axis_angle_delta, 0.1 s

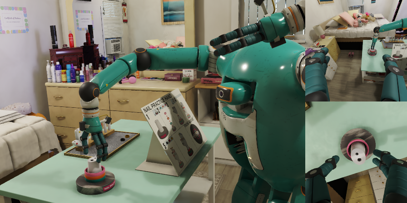R 588 -238 122, 3 -1 -100, -36 93 -2, 82, tips 0 -51 146, 12 49 146, -12 49 146. L 356 231 509, 73 -57 -37, -65 -74 -15, 126, tips 0 75 145, 12 -74 147, -12 -74 147. Base. Camera 799 849 564, -38 -90 -23, -92 40 -5

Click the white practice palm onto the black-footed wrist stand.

right position: -0.5 -4.0 2.6; rotation: -0.59 -0.64 0.49 4.1; gripper: 8.3; thumb: 0.0 0.0 0.0; index: 0.0 0.1 0.0; middle: 0.0 0.1 0.0
left position: 0.0 0.0 0.0; rotation: 0.11 -0.98 -0.18 0.1
base: 0.0 0.0 0.0
